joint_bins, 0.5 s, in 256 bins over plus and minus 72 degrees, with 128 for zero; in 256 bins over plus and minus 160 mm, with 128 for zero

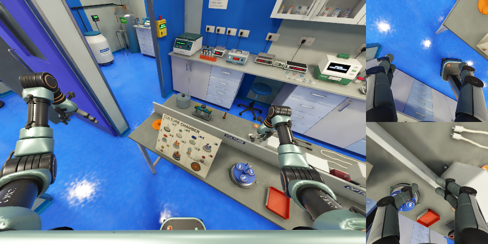R joints 32 28 65 24 -100 66, 559 -461 166, 1 0 -100, 22 -97 0, 34, tips 0 -27 145, 12 25 146, -12 25 146. L joints 44 40 72 32 -113 77, 564 533 336, 9 3 -100, 0 -100 -3, 126, tips 0 75 145, 12 -74 147, -12 -74 147. Torso joints 928. Base. Head 0 48. Camera 134 0 808, 67 0 -75, 0 -100 0

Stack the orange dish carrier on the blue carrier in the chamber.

129 127 127 126 128 128 69 128 128 128 128 128 128 128 128 128 129 127 124 127 129 126 255 128 128 128 128 128 128 128 128 128 128 136 142 130 128 128
